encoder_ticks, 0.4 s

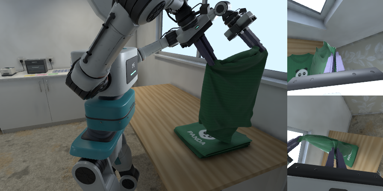R joints 137 24 -95 104 -80 76 -41, 475 -9 1248, 60 19 -78, -63 -49 -60, 8. L joints 115 25 -84 58 92 -72 -105, 703 133 1283, 65 -30 -70, 39 -67 64, 7. Torso joints 380. Base. Camera 319 -704 1338, -16 93 -34, 98 17 0
3603,2321,966,3227,1138,2910,1577,8,3359,2334,1096,2707,3100,1231,854,7,380,0,0,2048

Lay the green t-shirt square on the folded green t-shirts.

3602,2267,956,3231,1150,2896,1631,8,3353,2368,1093,2736,3109,1187,828,8,379,0,0,2048
